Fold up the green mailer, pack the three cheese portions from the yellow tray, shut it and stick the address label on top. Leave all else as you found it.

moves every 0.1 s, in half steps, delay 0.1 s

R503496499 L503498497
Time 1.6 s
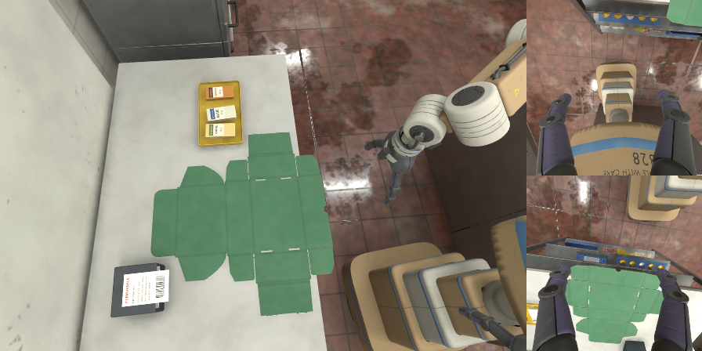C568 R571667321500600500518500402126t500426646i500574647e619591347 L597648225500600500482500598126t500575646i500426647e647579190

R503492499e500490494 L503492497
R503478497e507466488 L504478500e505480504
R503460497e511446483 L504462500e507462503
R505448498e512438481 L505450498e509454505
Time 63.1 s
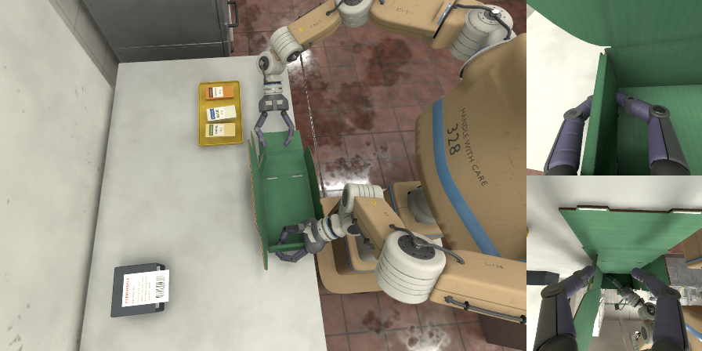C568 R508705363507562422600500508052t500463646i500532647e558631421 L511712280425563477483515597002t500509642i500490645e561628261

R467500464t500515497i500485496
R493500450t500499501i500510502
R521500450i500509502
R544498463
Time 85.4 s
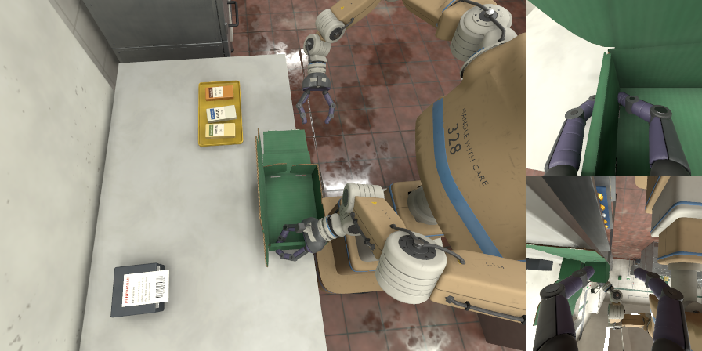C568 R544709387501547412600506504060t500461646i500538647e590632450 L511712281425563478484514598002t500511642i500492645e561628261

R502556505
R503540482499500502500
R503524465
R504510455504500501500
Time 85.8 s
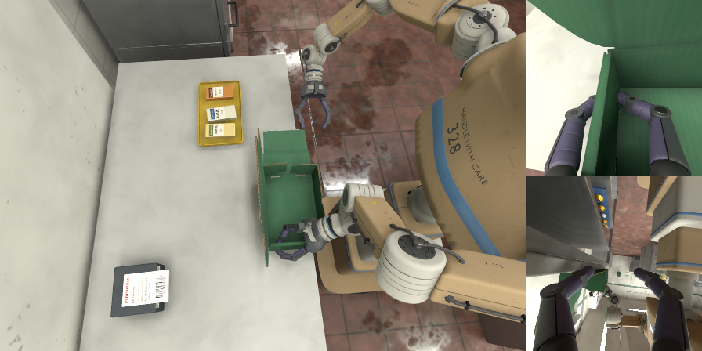C568 R544720387501543410599509505060t500461646i500538647e586640446 L511712281425563478484514598002t500511642i500492645e561628261

R502496449506500502500
R490468460511498511500
R478440474518494520500
R476426478524488526500
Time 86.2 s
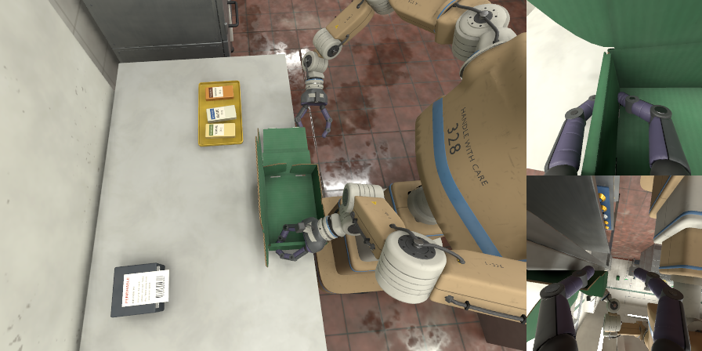C568 R543718379500547412599512506059t500462646i500538647e585640446 L511712281425563478484514598002t500511642i500492645e561628261

R480428473528482532500
R486438469530476535500
R490448464531474535500
R492454459531472535500t500500499e470460489
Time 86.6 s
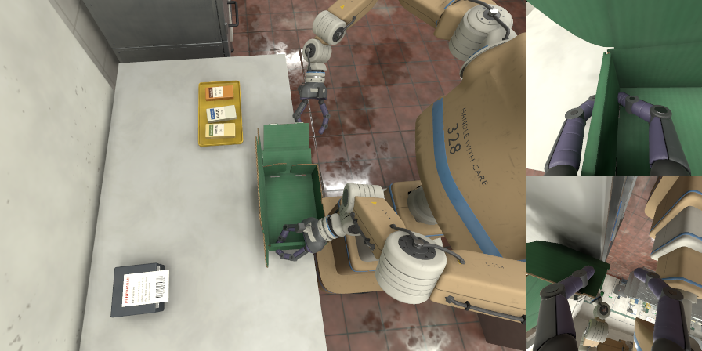C568 R538704373497565424591533524059t500462646i500538647e585629449 L511712281425563478484514598002t500511642i500492645e561628261

R490460453530472533500
R488466448528472532500
R485468443530470533500t500499500
R483472444530466533500
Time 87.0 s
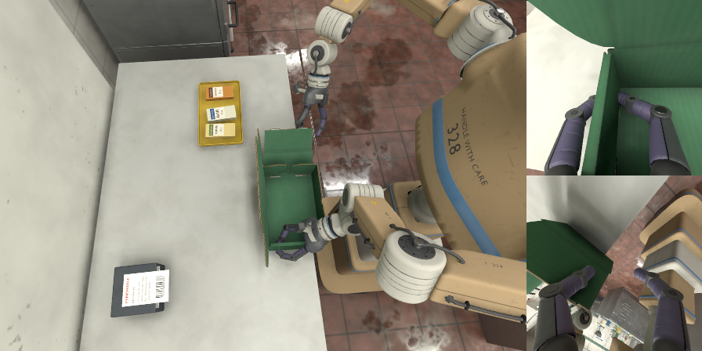C568 R536697364493578438574546550058t500463645i500538647e579621445 L511712281425563478483514598002t500511642i500492645e561628261

R481478448529466530500
R479484454528466528500
R477484455530466528500t500498501
R477486455532468527500
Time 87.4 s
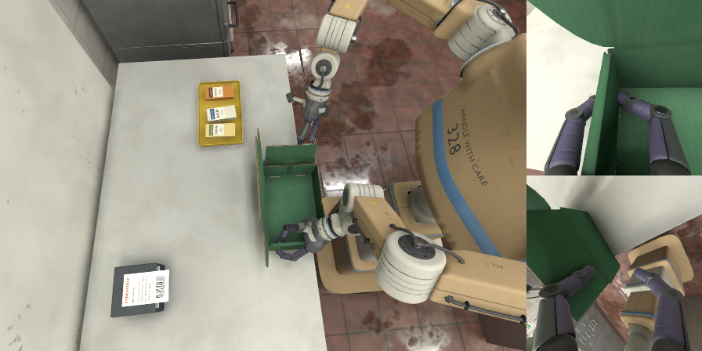C568 R531693355488588454547546575059t500462645i500538647e567614433 L511712281425563478483514598002t500511642i500492645e561628261

R477486453533470525500t500497501
R475490454535470526500
R474494451536470529500
R476502450536472529500t500493501
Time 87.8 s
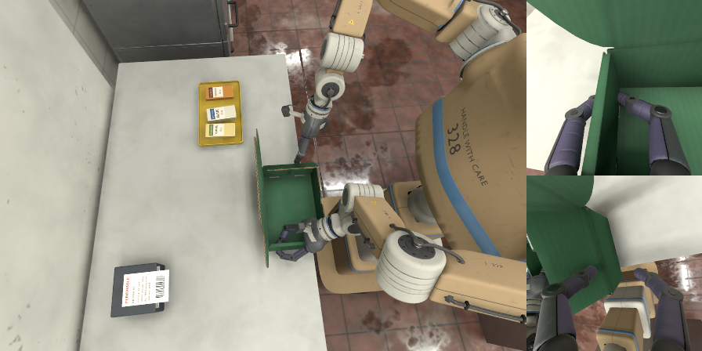C568 R525691346478594473519531593055t500466646i500538647e557606415 L511712281425563478483515597002t500511642i500492645e561628261

R477510455537474527500t500492501e477478386
R477522464536480529500
R480530469534484534500t500498500i500499500
R480536480524492528500t500509499i500489499
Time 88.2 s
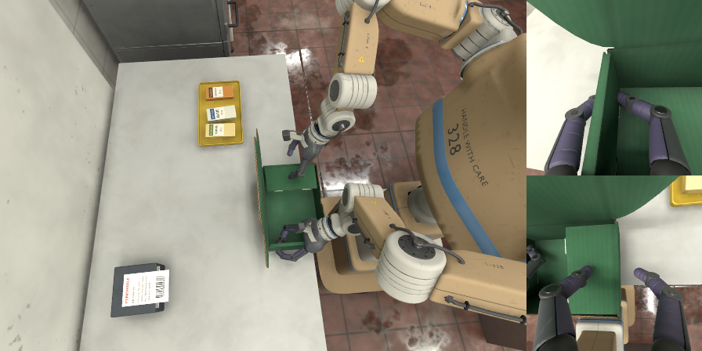C568 R520694338461592492498508600062t500459646i500538647e551601391 L511712281425563478483515597002t500511642i500492645e561628262

R476540489513498522500t500521496i500474494
R472542496507502515500t500531491i500460485
R473542498507504511500t500503501i500501501
R476540495503504508500t500495502i500502502
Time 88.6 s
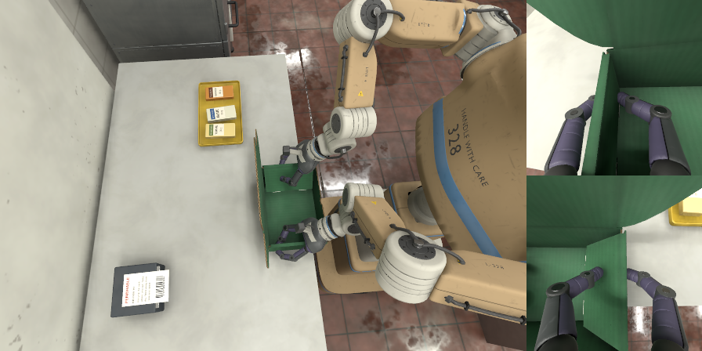C568 R514702337448586500496497600023t500480642i500519642e550607379 L511712281425563477483515597002t500510642i500492645e561628262

R479536494503504508500t500492503i500499502
R484530503504502506500t500499500i500497500
R487522506503502503500
R491512507501502503500t500503499i500497499
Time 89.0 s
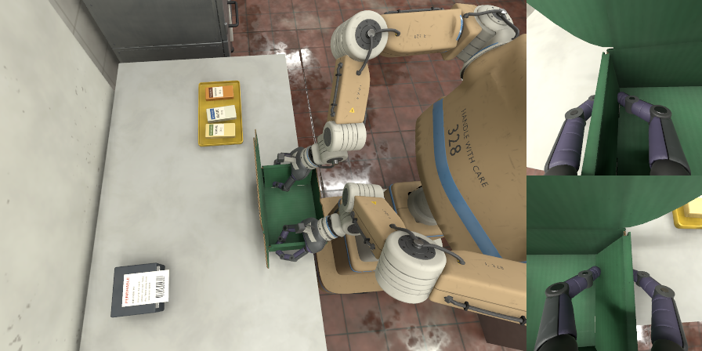C568 R509709336445583503498495600033t500472645i500521645e550614374 L511712281425563477483515597002t500511642i500492645e561628262

R493504506500502504500t500506499i500494499
R496500505500500504500
R496498505
R498496506499498504500t500506499i500495499
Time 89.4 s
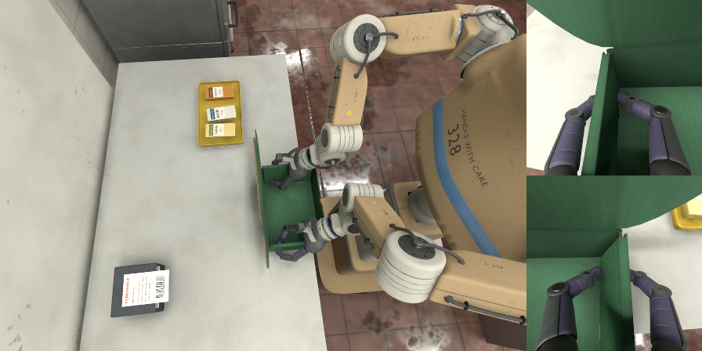C568 R508710337443582504499494600025t500475645i500516644e550616374 L511712281425563477483515597002t500511642i500492645e561628262

R498496506t500507499i500494499
R497496507497498503500t500509498i500493498
R497496507t500511498i500493498
R499496508497500501500t500512497i500492497
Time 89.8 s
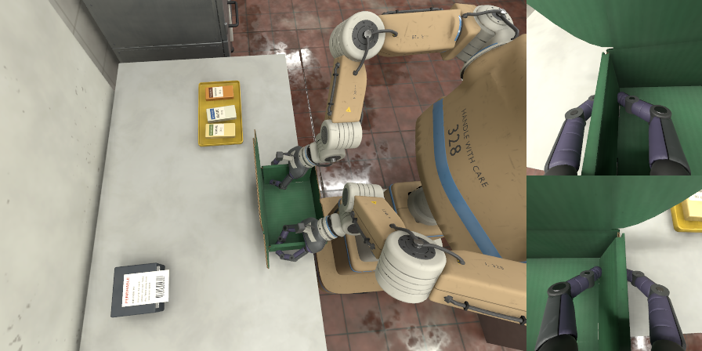C568 R507710338441581501497497600023t500474645i500514644e549616376 L511712281425563477482515597002t500511642i500492645e561628262

Rt500514496i500492497
R498496506t500515496i500491497
Rt500516495i500490496
Rt500516495i500489496
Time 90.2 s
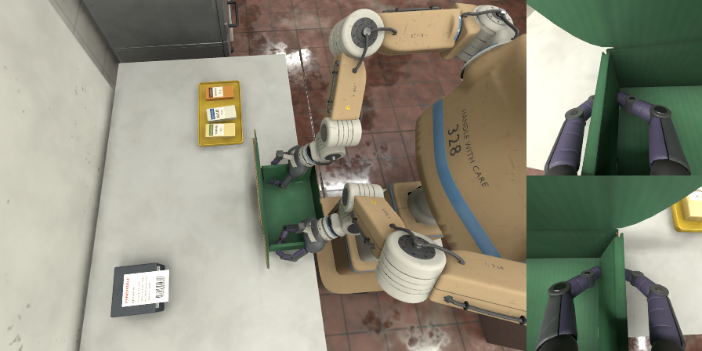C568 R507710338441581500497498600022t500474646i500513644e549615377 L511712281425563477482515597002t500511642i500492645e561628262

Rt500517495i500487495
Rt500518494i500486494
Rt500519494i500485494
Rt500519493i500484493
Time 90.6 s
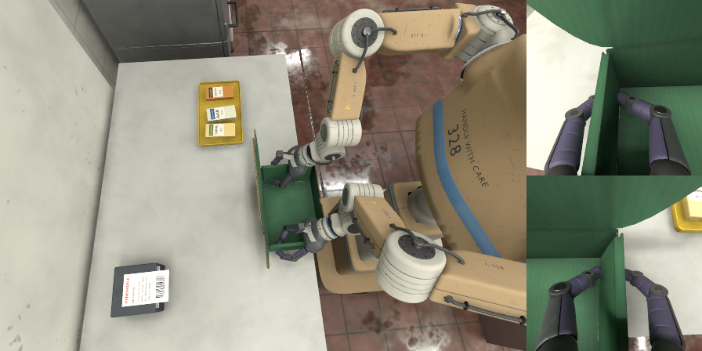C568 R507710338441581500497498600021t500475646i500512644e549615377 L511712281425563477482515597002t500511642i500492645e561628262

Rt500520493i500483492
Rt500520492i500482491
Rt500522492i500480490
Rt500521492i500479490
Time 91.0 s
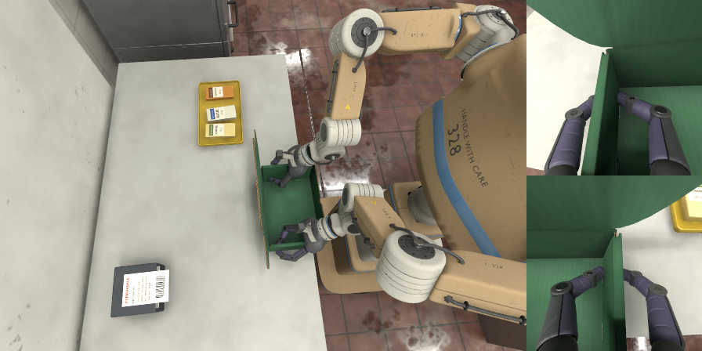C568 R507710338441581500497497600014t500479645i500510643e549615377 L511712281425563477482515597002t500510642i500492645e561628262

Rt500520492i500479490
Rt500518493i500479490
Rt500512496i500484494
Rt500508497i500489496
L504510500
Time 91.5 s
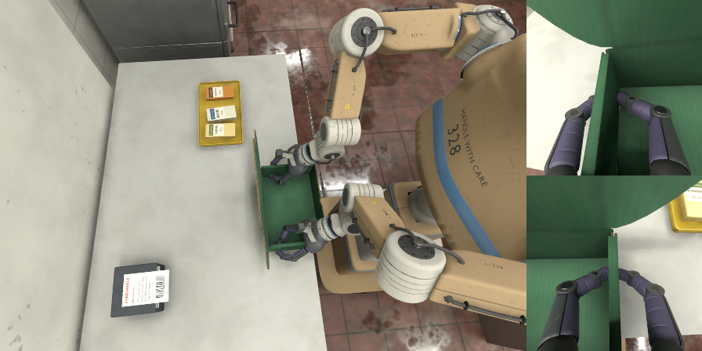C568 R507710339441581501497497600004t500487644i500507643e549615377 L511712281425563477483515597002t500510642i500492645e561628262

R501492498t500510496i500485493 L504504500
R499486497t500509496i500487494 L503496499
R497480497t500512495i500483492 L502488501
R496480494t500514493i500481490 L496480499
R487482489500502500500t500509496i500488494 L482474491t500480490i500534477
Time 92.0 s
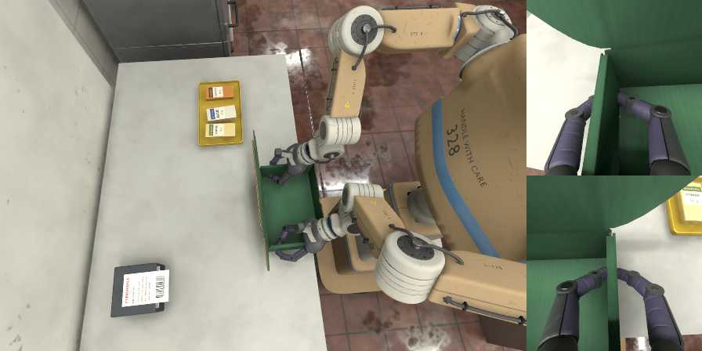C568 R506708339441581501497497600004t500486644i500507643e549614378 L511711281425563477482515597003t500511643i500492645e561627262

R480486484t500512495i500483492 L474476484500502500500t500478488i500537474
R488490487t500515493i500479489 L482486487t500480490i500534477
Rt500512495i500483492 Lt500483492i500530481
Rt500508497i500489495 L502496501t500489496i500522488
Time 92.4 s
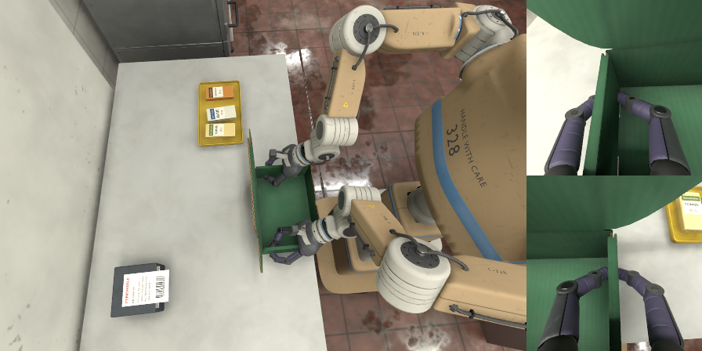C568 R503705337441581501498497600004t500486644i500507643e549613376 L507707278425562478483515597003t500511643i500492645e560624258

Lt500492497i500518491
Rt500510495i500485493 Lt500490496i500521489
R503498499t500514493i500481490 Lt500486494i500525486
Rt500516492i500477487 Lt500483492i500529482
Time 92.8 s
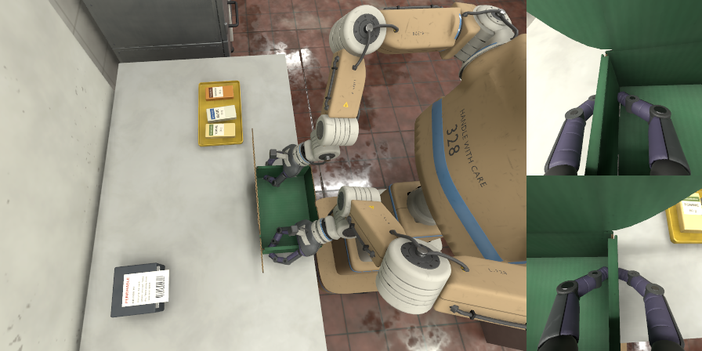C568 R503705337441581501498497600004t500486644i500507643e549613376 L506707278425562478483515598004t500512644i500491646e560624258

Rt500517491i500475485 Lt500482491i500531481
Rt500511495i500483492 Lt500488494i500523487 B501499500
Rt500508497i500489495 Lt500492497i500518491 B508493500
B517484499
